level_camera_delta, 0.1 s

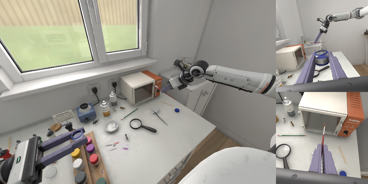R 167 364 557, -37 77 53, 82 0 57, 5. L -198 330 213, 82 0 57, 57 0 -82, 36. Base. Head -35 34. Camera 582, 0 56 83, 100 0 0

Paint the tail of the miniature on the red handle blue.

R499500500500500500495 L499500500500500500465 B501500534
